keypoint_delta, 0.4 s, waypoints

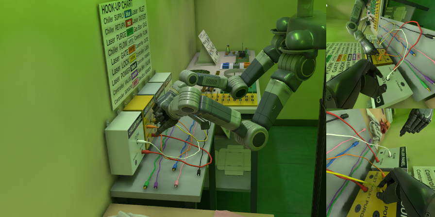R -71 579 1440, -60 77 23, -35 0 -94, 1, tips 10 34 125, 16 55 126, 7 45 62, -10 42 56, -22 42 51. L -54 510 1172, -69 71 15, -21 0 -98, 11, tips 15 -29 124, 15 -66 125, 6 -44 74, -10 -40 66, -22 -39 59. Base. Camera 730, -3 34 94, 100 8 0

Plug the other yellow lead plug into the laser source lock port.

R496500502498499495501499504t508530488i506471487m500499500r500500500l500500500 L500500500500500495502500504t500500500i500500500m500500499r500500500l500500500 B500500500
